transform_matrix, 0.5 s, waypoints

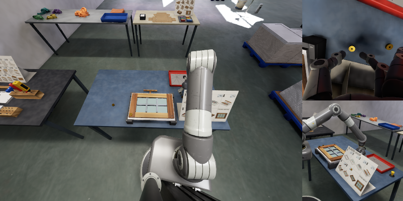R 671 -40 873, 0 0 -100, 40 -92 0, 40, tips 0 -33 176, 30 124 157, 0 31 178, -30 124 157. Base. Head 11 57. Camera 9 170 1680, 53 11 -84, 19 -98 0
matrix: 0.916 0.401 0.001 0.671 0.401 -0.916 -0.001 -0.040 0.000 0.001 -1.000 0.873; gripper: 0.040; thumb: 0.000 -0.033 0.176; index: 0.030 0.124 0.157; middle: 0.000 0.031 0.178; ring: -0.030 0.124 0.157
base: 0.000 0.000 0.000
head: 0.194 0.996

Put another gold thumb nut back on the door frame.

matrix: 0.914 0.405 0.000 0.669 0.405 -0.914 -0.002 -0.039 -0.001 0.002 -1.000 0.850; index: 0.030 0.125 0.157; ring: -0.030 0.125 0.157
head: 0.193 0.996
